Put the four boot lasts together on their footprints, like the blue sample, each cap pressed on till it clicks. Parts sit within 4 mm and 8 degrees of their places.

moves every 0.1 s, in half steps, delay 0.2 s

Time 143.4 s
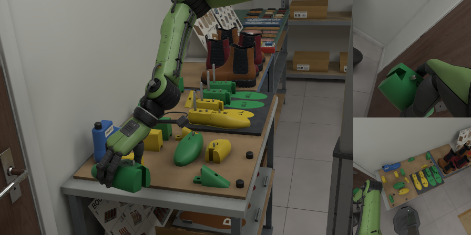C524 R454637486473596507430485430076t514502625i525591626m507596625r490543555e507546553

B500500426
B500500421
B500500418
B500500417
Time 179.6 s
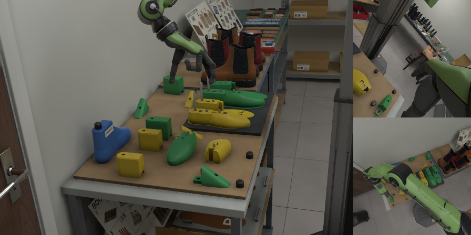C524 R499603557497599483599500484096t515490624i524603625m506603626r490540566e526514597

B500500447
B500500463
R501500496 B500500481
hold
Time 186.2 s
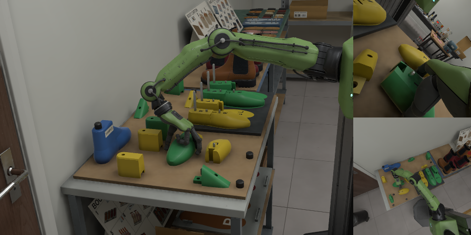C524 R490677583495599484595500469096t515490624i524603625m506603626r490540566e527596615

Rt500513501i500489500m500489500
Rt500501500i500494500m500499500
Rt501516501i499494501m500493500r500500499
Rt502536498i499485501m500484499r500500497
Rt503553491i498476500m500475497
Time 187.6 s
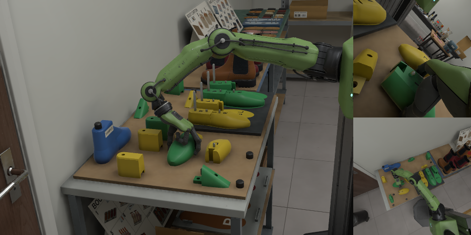C524 R490678583495599484595500469076t515503625i524593626m506595625r490541558e527596615

R504452499e500454500
R504452499e500454500
R502464500r500501499e500466500
hold
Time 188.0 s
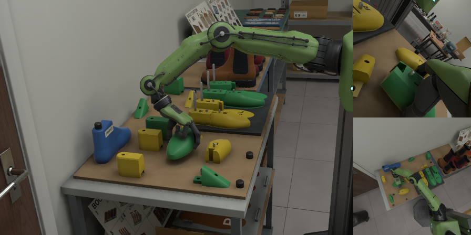C524 R490669584495599484595500469076t515503625i525593626m506595625r490542557e527588615

R500496500
hold
hold
hold
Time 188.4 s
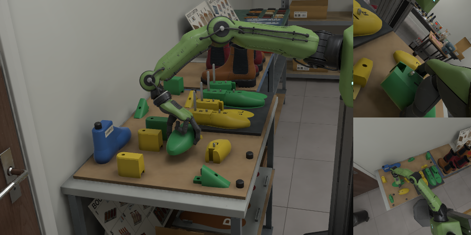C524 R490668584495599484595500469076t515503625i525593626m506595625r490543556e527586615

hold
R500492500
R500484500e500486500
R502474500e500474500
R502464500e500466500
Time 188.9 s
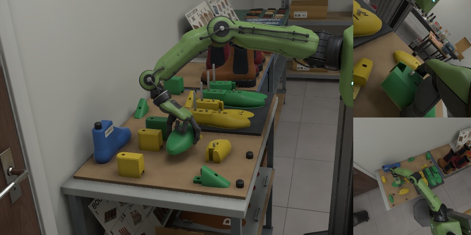C524 R490667584495599484595500469076t515503625i525593626m506595625r490543556e527586615

R502458500e500462500
R502452500e500456500
R502444500e500452500
R502440500e500450500
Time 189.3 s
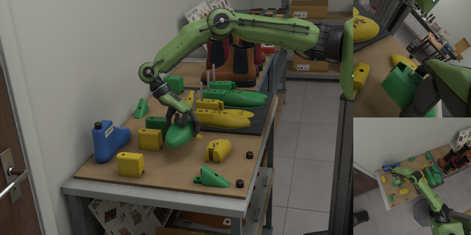C524 R490659584495599484595500469076t515503625i525593626m506595625r490543556e527577615

R502444500e500452500
R502450500e500454500
R502450500e500454500
R502450502t505549490i497473499e500454500
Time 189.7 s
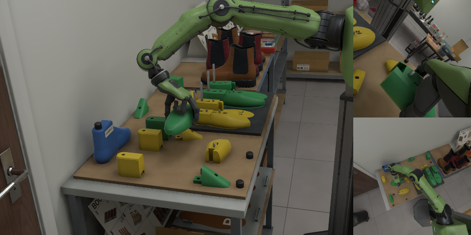C524 R490648583495599484595499469076t515503625i525593626m506595625r490543556e528567615

R502450502e500454500
R502452502e500454500
R502450500e500454500
R502450500e500454500
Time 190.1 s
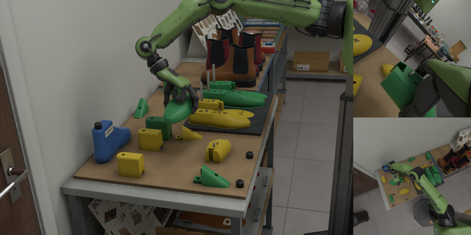C524 R490638584495599484595499469076t517503625i524593626m506595626r490543556e528557615

R502450500t502549489e500454500
R502450500e500454500
R502446500e500452500
R502446500e500452500
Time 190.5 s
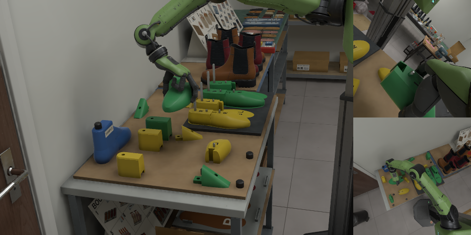C524 R490627584495599484595499469076t517503625i524593626m506595626r490543556e528547615

R502450500e500454500
R502450500t501549490e500454500
R502452502e500454500
R502450502e500454500
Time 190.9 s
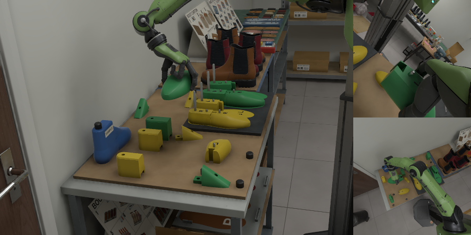C524 R490618583495599484595499469076t516503625i524593626m506595625r490543556e528537615

R502450500e500454500
R502448500e500452500
R502448500e500452500
R502450500e500454500
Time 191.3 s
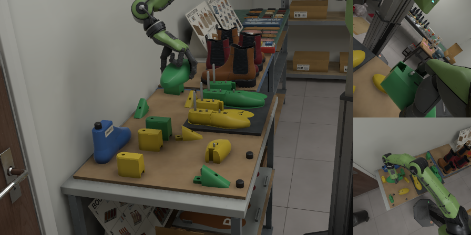C524 R490608584495599484595499469076t515503625i524593626m506595625r490543556e528527615

R502454500e500454500
R502460500e500456500
R502470500e500466500
R502480500e500478500
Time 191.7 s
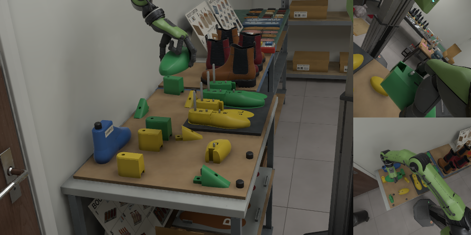C524 R490599583495599484595500469076t515503625i524593626m506595625r490543556e527517615

R502488500
hold
hold
hold
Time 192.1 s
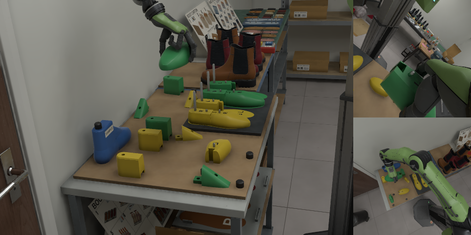C524 R490596584495599484595500469076t515503625i524593626m506595625r490543556e527515615

hold
B501500502
B505500511
B513500526
B521501543
B528501557
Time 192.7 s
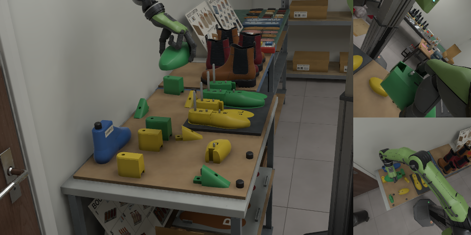C524 R490596580495598483596500470076t515503625i524593626m506595625r490543556e526515609

R499500484t501549490 B532502566
B535502571
B535502573
B534502569
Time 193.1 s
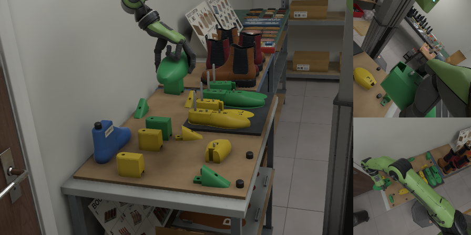C524 R489597541498599483599500487076t514503625i524593626m506595625r490543556e519515575

B530502562
B525501550
B518501536
R500494508 B510501520
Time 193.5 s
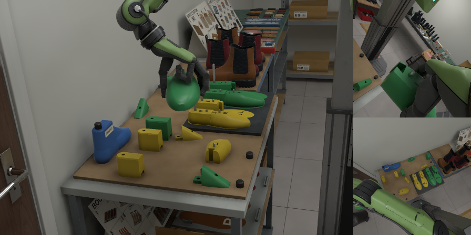C524 R497597498501599483600500507076t513503625i524593626m506595625r490543556e520515539

B503500505
R500494512t505549490 B500500492
B500500484
B500500477
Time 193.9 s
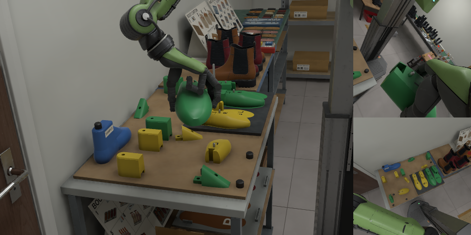C524 R500596488502599484599500512076t513503625i524593626m506595625r490543556e520515533

R500498498 B500500470
B500500463
B500500456
B500500450
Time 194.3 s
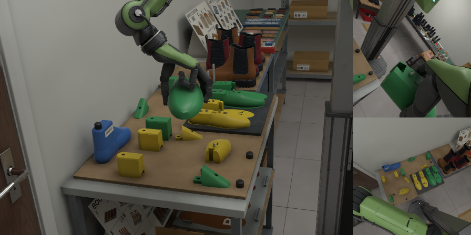C524 R494597499501599483600500504076t514503625i524593626m506595625r490543556e517515544

R499496504 B500500444
B500500438
B500500433
B500500428
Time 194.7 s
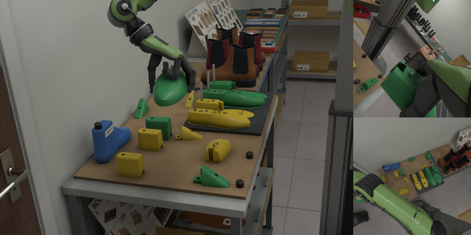C524 R484596523498599483599500489076t515503625i524593626m506595625r490543556e514515564

R502496502 B500500424
B500500420
B500500418
B500500415
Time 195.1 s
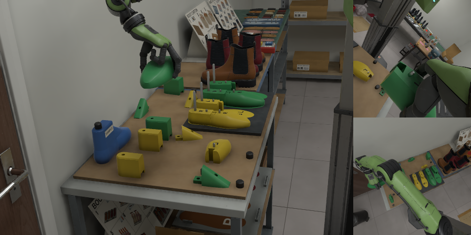C524 R477596557495599484595500468076t515503625i524593626m506595625r490543556e515515592

R502496500 B500500413
B500500413
B500500413
B500500413
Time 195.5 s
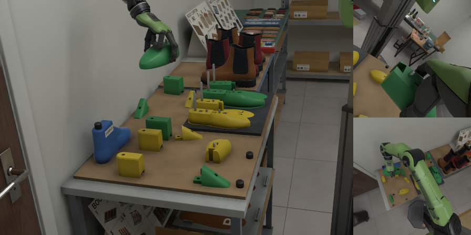C524 R478596598491599485584500446076t515503625i524593626m506595625r490543556e524515623

B500500414
B500500416
B500500419
B500500421
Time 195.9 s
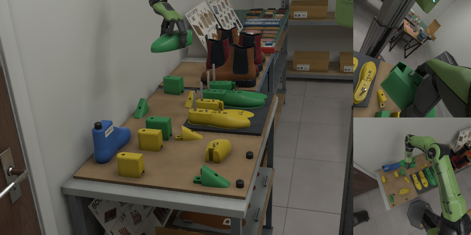C524 R490596639488599488568500427076t515503625i524593626m506595625r490543556e540515651

B500500425
B500500430
B500500436
R499496496 B500500441
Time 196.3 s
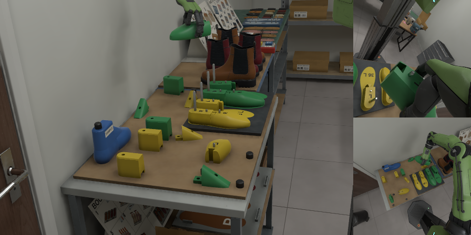C524 R512596674485599491547500412076t515503625i524593626m506595625r490543556e560515671

B500500447
B500500452
B500500459
B500500466
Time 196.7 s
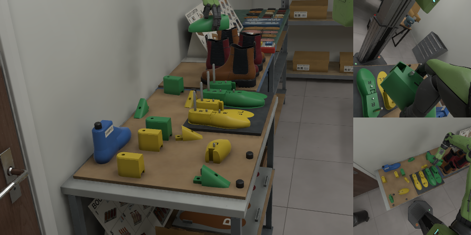C524 R529596694484599494533500406076t515503625i524593626m506595625r490543556e577515683

R499496496 B500500474
B500500482
B500500489
R497496496
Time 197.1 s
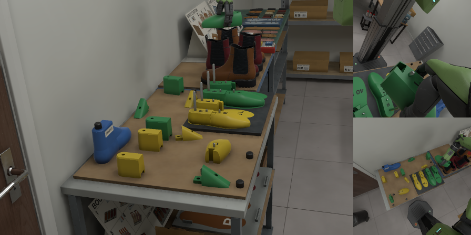C524 R539596702484599495525500403076t515503625i524593626m506595625r490543556e586515688

hold
hold
hold
hold
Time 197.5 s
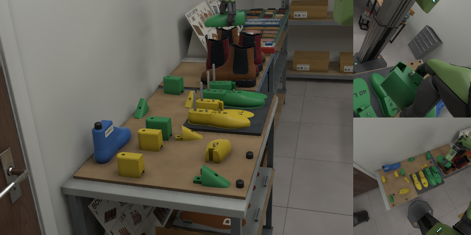C524 R540596703484599496524500403076t515503625i524593626m506595625r490543556e587515688

R511526496500510498500
R525556491501522496500
R536580487501532494500
R540586484501536496500
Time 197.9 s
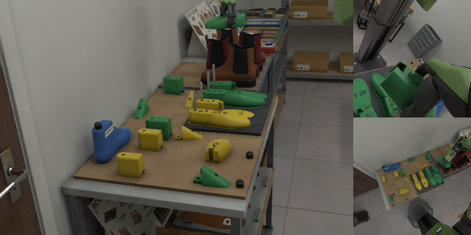C524 R543602702485599497517500401076t515503625i524593626m506595625r490543556e589516690

R544588477501536496500t505549490
R544582473501536496500
R543574469501538496500
R540568466501538496500
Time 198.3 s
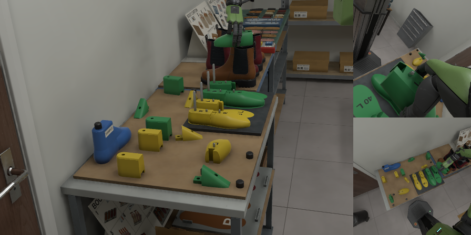C524 R553623697489599502487500401076t516503625i524593626m506595625r490543556e597522695

R538560466501538496500
R536556466499538496500
R532550467500538498500
R528544466502536500500
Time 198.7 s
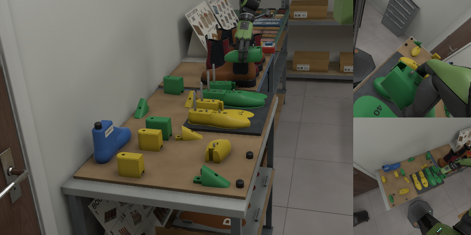C524 R561636691493600505460501408076t516503625i524593626m506595625r490543556e607527699

R524536467502536500500t502549490
R523530469502538500500
R519526472502538502500
R516522477502536502500
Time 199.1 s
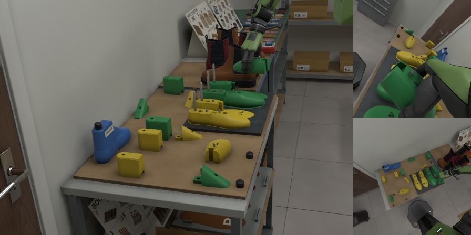C524 R566643685495600508440503420076t516503625i524593626m506595625r490543556e617532701

R512518479503536504500
R509512482503538504500
R505508485503538504500
R504506487503536504500
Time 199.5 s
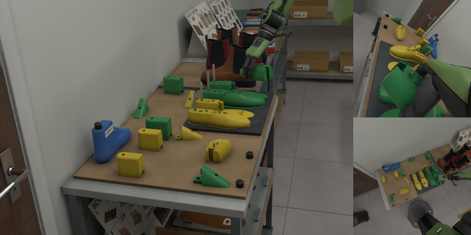C524 R569647681495599511420503440076t516503625i524593626m506595625r490543556e628538702

R502504489503536506500
R501502494503536506500t501549490
R500500498503536506500
R498496500503538506500
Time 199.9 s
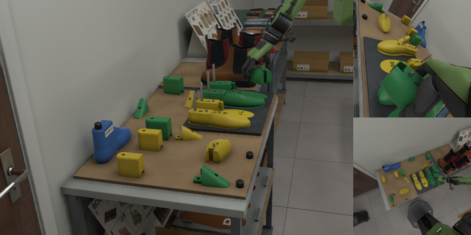C524 R569649679496599514407501463076t516503625i524593626m506595625r490543556e637545701

R498496500503538506500
R496494503503536506500
R497494507505536505500
R497492507503538506500
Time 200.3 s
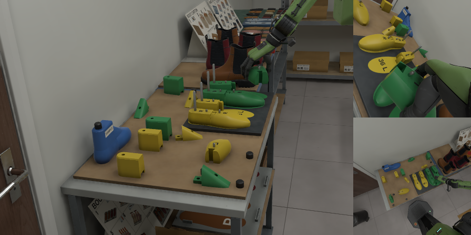C524 R569648680496598518401498490076t515503625i524593626m506595625r490543556e645552698

R499494506503536506500
R500494508503536504500
R500494508501538504500
R500492510501538504500
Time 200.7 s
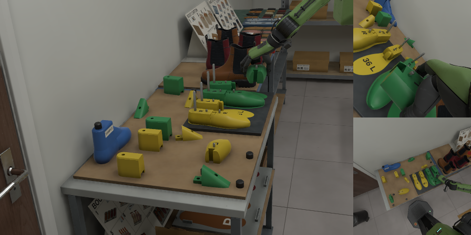C524 R569647682498598520402495517076t514503625i524593626m506595625r490543556e652561694

R500494510501538504500
R500496508500536502500
R501498506500536502500
R501498504498538502500
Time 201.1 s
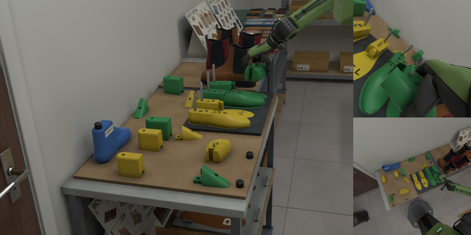C524 R569647685502598521410492543076t514503625i524593626m506595625r490543556e655572688

R501498504498538500500
R498500502498538500500
R498502500496536499500
R498504498494536499500
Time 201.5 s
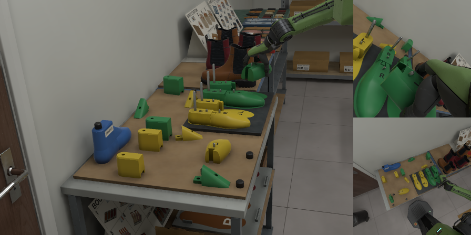C524 R570647686506598518426493566076t514503625i524593626m506595625r490543556e655583681

R495506497494536499500
R493506495493538497500
R493506495493536497500
R489508496491536498500
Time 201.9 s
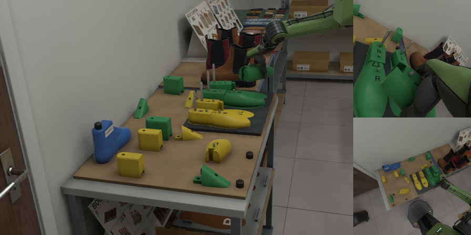C524 R569649685511599511446497584076t514503625i524593626m506595625r490543556e650594673

R487510498493536497500
R484508501493536497500
R482508510495536497500
R481508518495538497500
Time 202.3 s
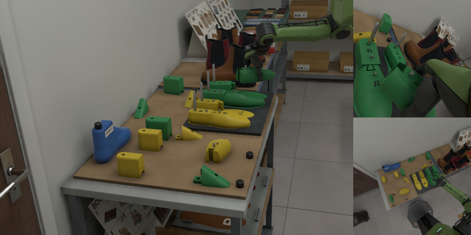C524 R566651685515599500473504596076t514503625i524593626m506595625r490543556e642602667

R484508532500538498500
R486506543504538499500
R489504559506536501500
R494500564509534502500t504549490
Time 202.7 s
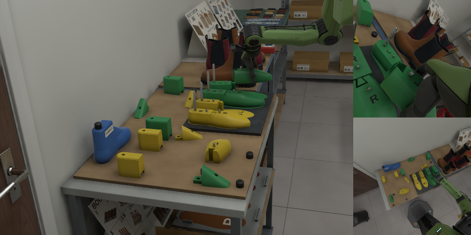C524 R563654691516599496498505600076t514503625i524593626m506595625r490543556e631604665

R499498555509526502500
R501496538507518503500
R502494520504510501500
hold
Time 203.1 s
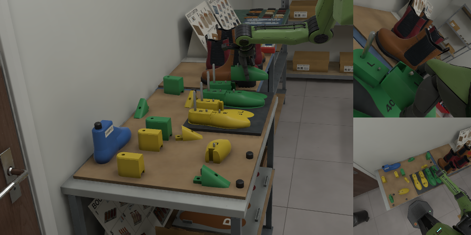C524 R562654702514599498517500598076t515503625i524593626m506595625r490543556e625602668

hold
hold
hold
hold
R500498500500496500500
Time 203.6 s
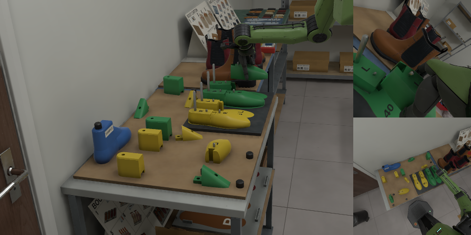C524 R562654703514599498519499598076t515503625i524593626m506595625r490543556e625602668

R502498500500494500500
hold
hold
hold
R500492500500502500500
